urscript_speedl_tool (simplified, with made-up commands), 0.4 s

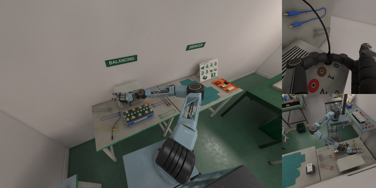R -237 787 688, -91 42 5, -42 -89 -19, 4, tips 0 -15 156, 30 102 174, 0 12 158, -30 99 175. Camera 953, 0 71 71, 100 0 0

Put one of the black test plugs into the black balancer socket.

speedl(in_tool([-0.016, 0.000, 0.008, 0.00, 0.00, 0.00]), a=5)
rq_move(255)
set_thumb([0.000, 0.000, 0.000])
set_index([0.000, 0.000, 0.000])
set_middle([0.000, 0.000, 0.000])
set_ring([0.000, -0.003, 0.001])
